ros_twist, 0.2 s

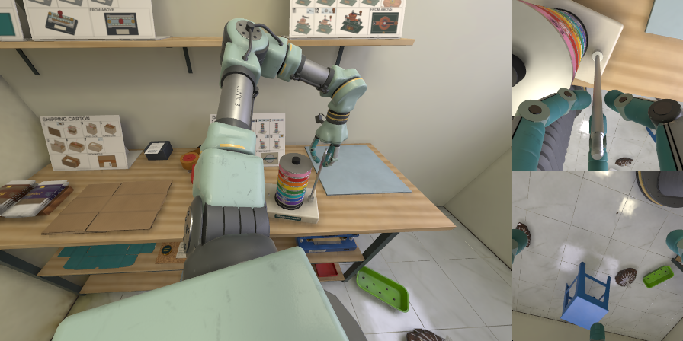R 281 -518 320, 1 0 -100, 42 91 0, 140, tips 0 -79 146, 67 39 146, -68 39 147. L 410 476 277, 0 0 -100, 90 44 0, 16, tips 0 17 147, 14 -8 147, -14 -8 146. Base. Head 74 41. Camera 47 81 647, 21 73 -66, 96 -28 0

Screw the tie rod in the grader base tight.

right_twist: {linear: {x: 0.000, y: 0.000, z: 0.000}, angular: {x: 0.00, y: 0.00, z: 0.00}}
right_gripper: {position: 0.140}
right_thumb: {thumb_x: 0.000, thumb_y: 0.000, thumb_z: 0.000}
right_index: {index_x: 0.000, index_y: 0.000, index_z: 0.000}
right_middle: {middle_x: 0.000, middle_y: 0.000, middle_z: 0.000}
left_twist: {linear: {x: 0.002, y: 0.002, z: -0.002}, angular: {x: -0.01, y: 0.03, z: 2.18}}
left_gripper: {position: 0.016}
left_thumb: {thumb_x: 0.000, thumb_y: 0.000, thumb_z: 0.000}
left_index: {index_x: 0.000, index_y: 0.000, index_z: 0.000}
left_middle: {middle_x: 0.000, middle_y: 0.000, middle_z: 0.000}
cmd_vel: {linear: {x: 0.000, y: 0.000}, angular: {z: 0.00}}
head: {pan: 0.00, tilt: 0.00}
